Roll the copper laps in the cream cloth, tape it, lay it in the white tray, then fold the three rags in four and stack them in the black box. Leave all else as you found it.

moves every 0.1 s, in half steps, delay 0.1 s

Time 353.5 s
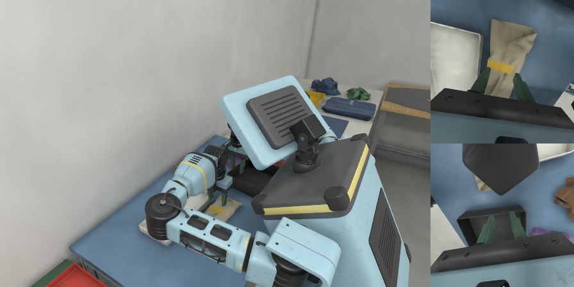C530 R522679494500600501416500554032e585620538 L501692462503600505584500445050e464641390

R472530455 L469502459496500502500
R470532456e449502478 L471502458496500502500
R470532456e451502478 L468504457
R472530455e451508478 L469504459496500502500
R473530457e453510477 L470502461
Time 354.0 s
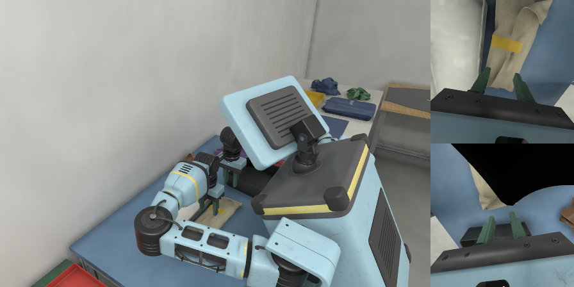C530 R514687482500600501416499555032e572621533 L492693450501600502584500445050e460642378

R474528461e457510477 L473502464498500501500
R481522471e469510483 L479502472498500501500
R488514481498500501500e482502488 L486502482
R494506492e491504495
Re497504499 L499500498
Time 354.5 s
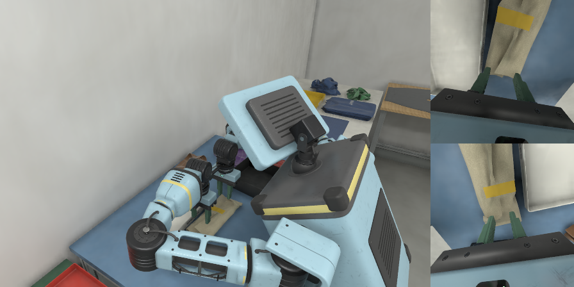C530 R508694473500600500416500554032e562623527 L485693441500600500584500445050e458642369

hold
hold
R500504500500500500504 L503504503498500501490
R499506498 L508506508
R498512496499500498500 L512512512500500500500
